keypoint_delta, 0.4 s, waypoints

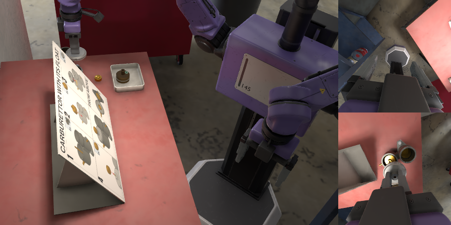R -246 805 1042, 0 100 1, -18 -1 98, 21. L 282 700 507, 0 100 0, -80 0 60, 94. Base. Camera 947, 7 72 69, 100 -10 0

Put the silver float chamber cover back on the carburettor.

R488509482497499509501499489 L500501500 B500500500
